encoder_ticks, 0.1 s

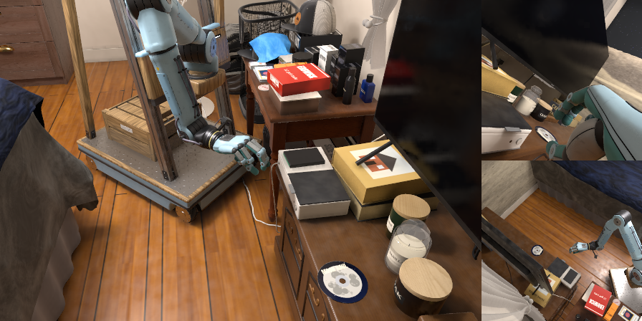R joints 68 49 19 131 -54 -74 -6, 765 -353 131, 76 0 -65, 65 -2 76, 31, tips 16 24 124, 24 70 125, 6 70 125, -10 40 65, -21 39 59. Torso joints 267. Camera 1222 -1064 778, -48 65 -59, 81 59 0
2826,2611,2267,3536,1435,1207,1974,31,16,24,124,24,70,125,6,70,125,-10,40,65,-21,39,59,267

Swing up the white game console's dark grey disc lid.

2767,2658,2270,3484,1460,1251,1958,36,15,21,125,24,72,125,6,72,125,-10,41,66,-21,39,59,267
